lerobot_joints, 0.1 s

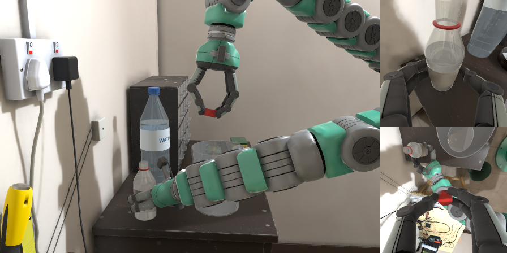R joints 0 23 -7 -2 10 35 -160, 832 -30 296, 17 14 -98, -98 7 -16, 16, tips 0 -17 145, 12 15 146, -12 19 146. L joints -3 32 -3 3 68 14 3, 975 -120 52, 51 -73 -45, -82 -57 0, 60, tips 0 39 146, 12 -38 147, -12 -38 147. Camera 973 695 435, -13 -96 -23, -99 13 0
{"right_j1.pos": 0.4, "right_j2.pos": 23.2, "right_j3.pos": -6.8, "right_j4.pos": -1.9, "right_j5.pos": 10.5, "right_j6.pos": 35.3, "right_j7.pos": -159.8, "right_grip.pos": 13, "right_thumb_x.pos": 0.0, "right_thumb_y.pos": -16.6, "right_thumb_z.pos": 144.7, "right_index_x.pos": 11.5, "right_index_y.pos": 15.0, "right_index_z.pos": 146.4, "right_middle_x.pos": -11.5, "right_middle_y.pos": 18.9, "right_middle_z.pos": 146.0, "left_j1.pos": -3.0, "left_j2.pos": 31.9, "left_j3.pos": -3.1, "left_j4.pos": 2.9, "left_j5.pos": 68.1, "left_j6.pos": 14.4, "left_j7.pos": 3.1, "left_grip.pos": 47, "left_thumb_x.pos": 0.0, "left_thumb_y.pos": 38.8, "left_thumb_z.pos": 145.6, "left_index_x.pos": 11.5, "left_index_y.pos": -38.3, "left_index_z.pos": 146.6, "left_middle_x.pos": -11.5, "left_middle_y.pos": -37.6, "left_middle_z.pos": 146.7}

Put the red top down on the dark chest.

{"right_j1.pos": 0.4, "right_j2.pos": 23.2, "right_j3.pos": -6.8, "right_j4.pos": -1.9, "right_j5.pos": 10.5, "right_j6.pos": 35.3, "right_j7.pos": -159.8, "right_grip.pos": 1, "right_thumb_x.pos": 0.0, "right_thumb_y.pos": 1.2, "right_thumb_z.pos": 137.1, "right_index_x.pos": 11.5, "right_index_y.pos": 2.8, "right_index_z.pos": 142.1, "right_middle_x.pos": -11.5, "right_middle_y.pos": 2.2, "right_middle_z.pos": 139.2, "left_j1.pos": -3.0, "left_j2.pos": 31.9, "left_j3.pos": -3.1, "left_j4.pos": 2.9, "left_j5.pos": 68.2, "left_j6.pos": 14.4, "left_j7.pos": 3.1, "left_grip.pos": 69, "left_thumb_x.pos": 0.0, "left_thumb_y.pos": 53.8, "left_thumb_z.pos": 145.6, "left_index_x.pos": 11.5, "left_index_y.pos": -51.9, "left_index_z.pos": 146.6, "left_middle_x.pos": -11.5, "left_middle_y.pos": -52.6, "left_middle_z.pos": 146.7}
